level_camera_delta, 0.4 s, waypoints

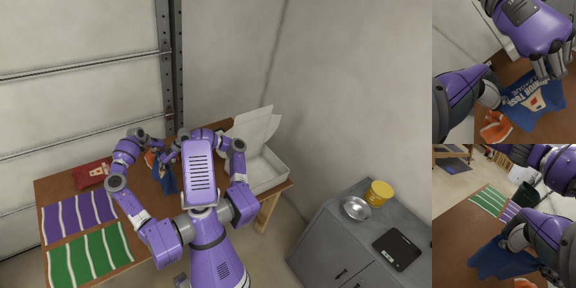R -174 1104 902, 1 100 0, -86 0 -51, 2, tips 16 41 123, 22 59 126, 5 59 126, -13 54 122. L -242 1105 1001, 0 100 0, -86 0 -50, 2, tips 15 -43 121, 16 -60 125, 4 -59 125, -13 -55 122. Base. Camera 1390, 5 70 71, 100 -8 0

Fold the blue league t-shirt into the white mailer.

R500502500501500501498t504533482i498475488m500487494r500498499 L500502500499500499498t505471484i504523490m501510496r500500500 B500500500
